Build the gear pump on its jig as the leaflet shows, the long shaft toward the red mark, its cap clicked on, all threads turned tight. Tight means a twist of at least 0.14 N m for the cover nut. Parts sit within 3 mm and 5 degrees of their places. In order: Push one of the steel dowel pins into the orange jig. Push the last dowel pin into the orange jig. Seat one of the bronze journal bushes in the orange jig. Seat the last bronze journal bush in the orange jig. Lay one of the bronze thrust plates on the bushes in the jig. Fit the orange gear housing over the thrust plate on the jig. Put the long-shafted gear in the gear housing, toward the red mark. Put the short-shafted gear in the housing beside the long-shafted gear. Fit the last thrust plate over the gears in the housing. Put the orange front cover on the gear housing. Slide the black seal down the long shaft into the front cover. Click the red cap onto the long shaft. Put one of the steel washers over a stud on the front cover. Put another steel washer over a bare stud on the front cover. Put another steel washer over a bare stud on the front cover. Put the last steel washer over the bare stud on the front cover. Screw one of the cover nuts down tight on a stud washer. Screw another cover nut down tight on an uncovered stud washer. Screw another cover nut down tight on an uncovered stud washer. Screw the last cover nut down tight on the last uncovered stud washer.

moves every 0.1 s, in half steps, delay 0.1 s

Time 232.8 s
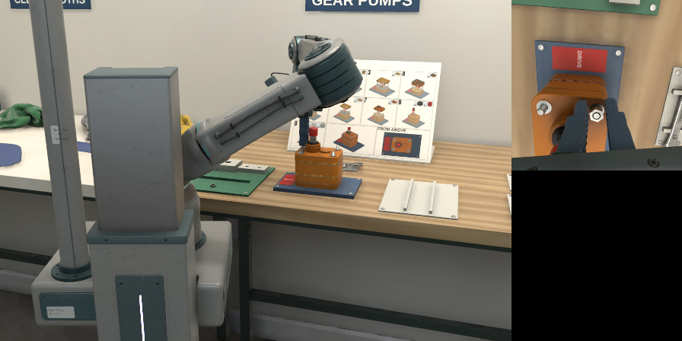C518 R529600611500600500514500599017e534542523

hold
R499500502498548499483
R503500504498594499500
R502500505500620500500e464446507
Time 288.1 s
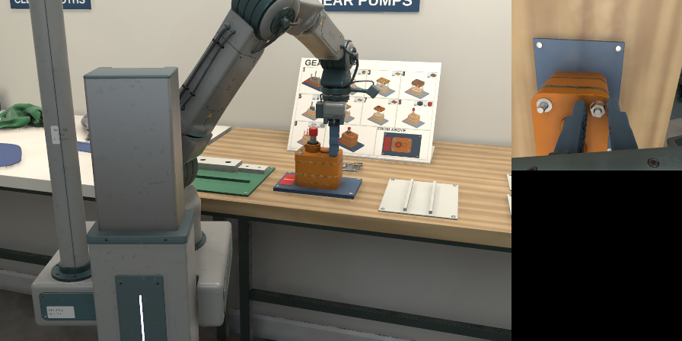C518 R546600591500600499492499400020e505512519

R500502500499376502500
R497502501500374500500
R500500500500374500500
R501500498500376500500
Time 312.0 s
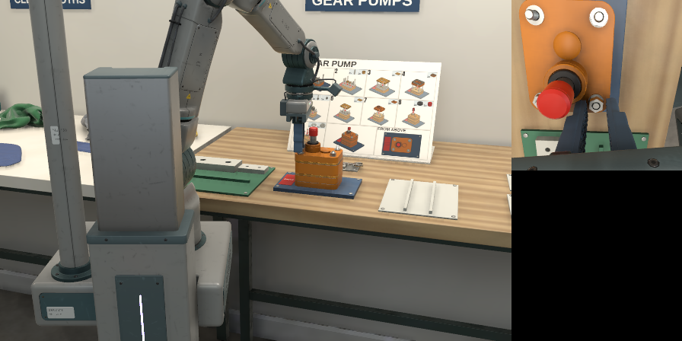C518 R525600597500600500490500400018e479498536

R501500494498380499500e520506476
R503500495500380500500
R504500497500380500500
R506500496500380500500
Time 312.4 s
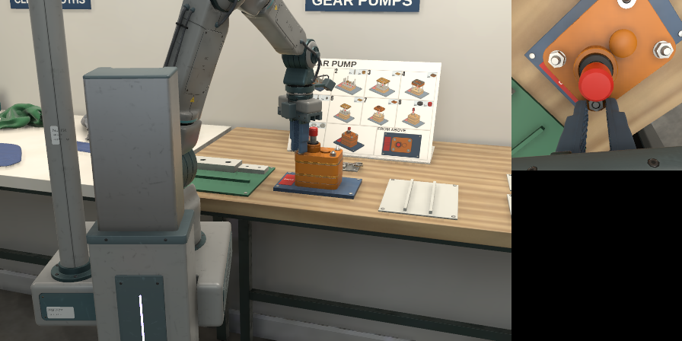C518 R525600596500600500568500426018e483500531

R504500495500380500500e551526458
R505500498500388500500
R504500500500428500500
R502500501500470500500
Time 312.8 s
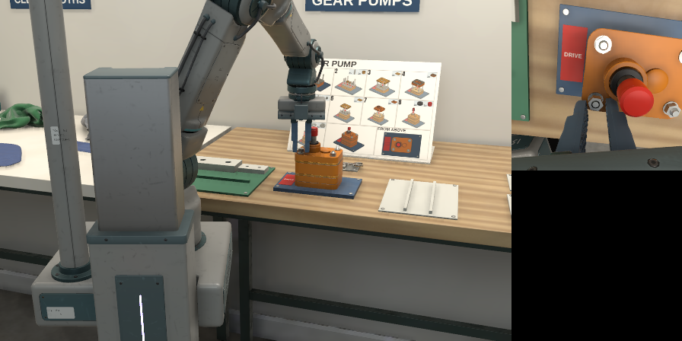C518 R527600596500600500600500497018e494505522

hold
hold
hold
R496500500500548500482
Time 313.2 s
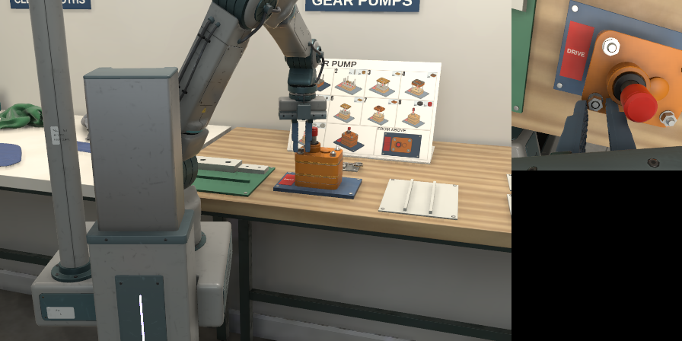C518 R527600596500600500600500503018e496506521

R494500499500594500500
R495500502498618499500
R496500505500620500500
R497500505500620500500
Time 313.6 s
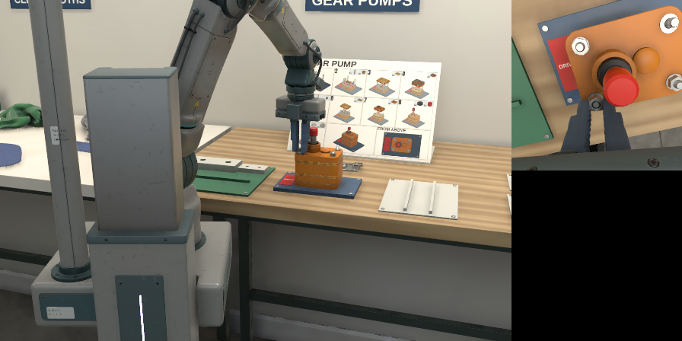C518 R526600596500600500583500444012e488502527

R497500505500620500500
R499500506500620500500
R501500507500620500500
R502498505500620500500
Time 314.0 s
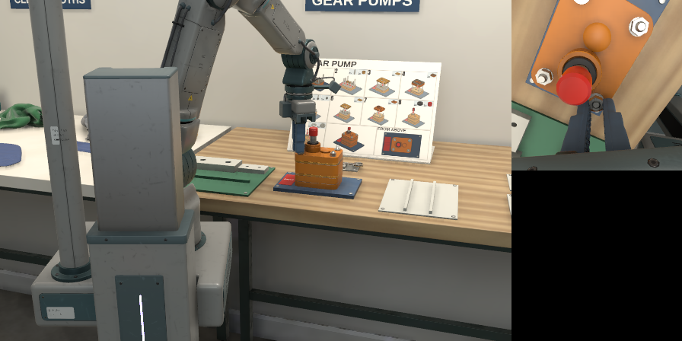C518 R525600597500600500514500401012e481499534

R504498506501612498500e481494522
R503498504501574498500
hold
R503498499500506500500
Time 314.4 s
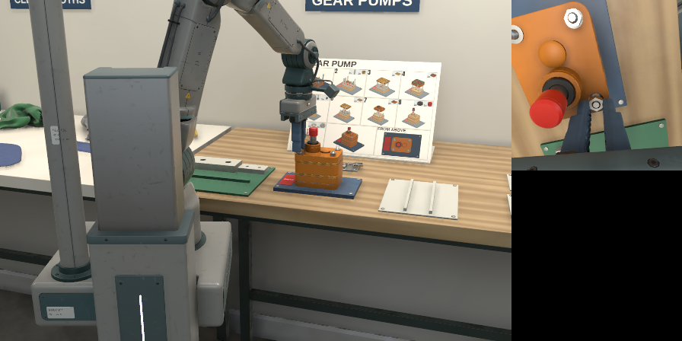C518 R525601598500600500452500412012e478498537

hold
hold
R502498496500452500510
R501498494500406500506
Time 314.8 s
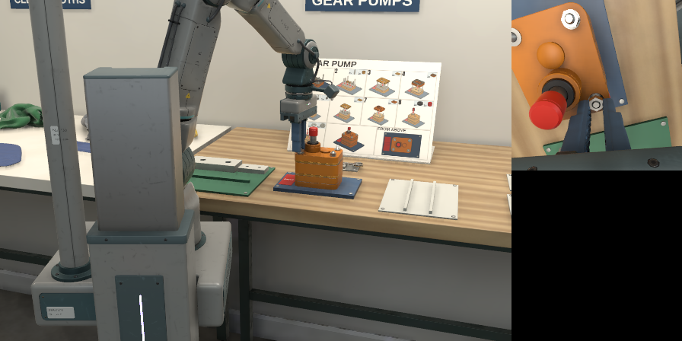C518 R525601598500600500453500412012e478498537

R499500493500380500500e508502482
R499502493500378500500
R500500496500378500500
R503500493500380500500
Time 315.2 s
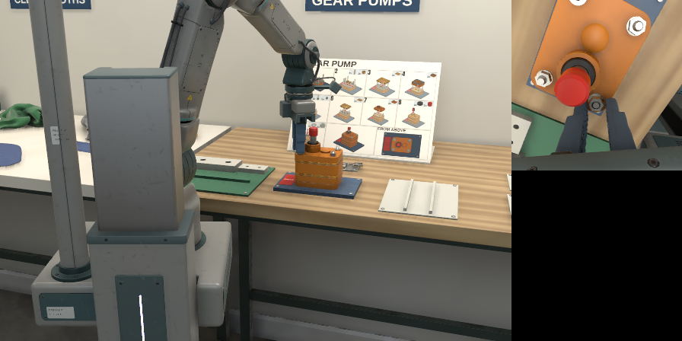C518 R525600597500600500532500405018e480499534

R504500495500380500500e533512467
R504500495500380500500
R505500498500380500500
R505500498500388500500
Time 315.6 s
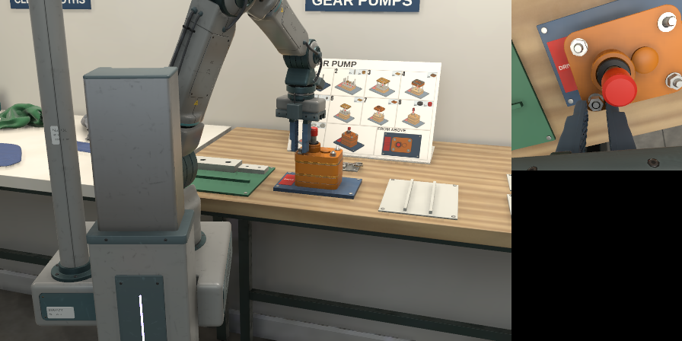C518 R526600596500600500592500460018e487501527

R504500500500428500500
R502500501500470500500
hold
hold
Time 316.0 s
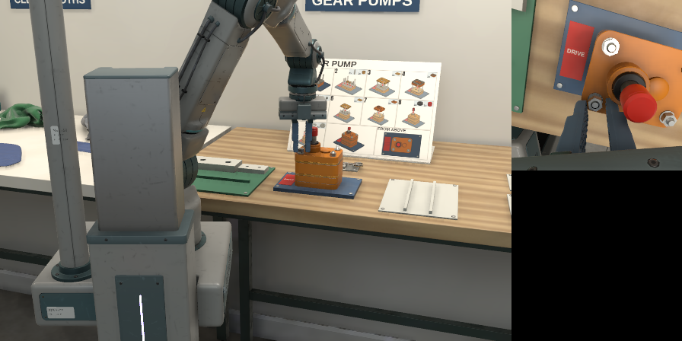C518 R527600596500600500600500503018e496506521

hold
R496500500500548500482
R494500499500594500500
R495500502499618497500
R496500503498620499500
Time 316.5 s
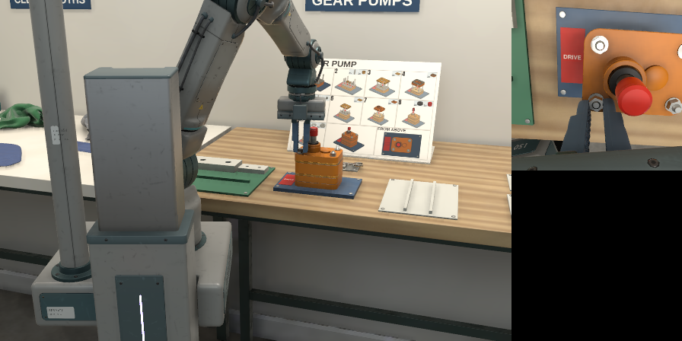C518 R526600596499600500596501473012e491503525

R496500505500620500500
R497500505500620500500
R499500506500620500500
R499500506500620500500e474492528
